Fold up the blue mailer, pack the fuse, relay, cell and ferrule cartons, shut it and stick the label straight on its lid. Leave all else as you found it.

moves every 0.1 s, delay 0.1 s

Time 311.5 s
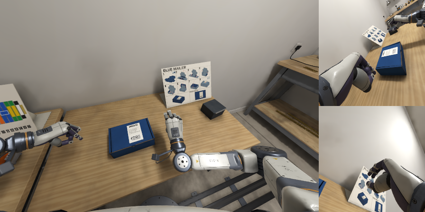C545 R511610342491539592488408538015t515532624i524562626m507562625r490540566l478539559e602606286 L411609311531592523440537429000t521456580i517453624m506456574r490460566l478461560e373586205 E500545

hold
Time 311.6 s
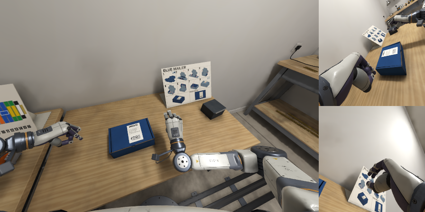C545 R511610342491539592488408538015t515532624i524562626m507562625r490540566l478539559e602606286 L411609311531592523440537429000t521456580i517453624m506456574r490460566l478461560e373586205 E500545

done
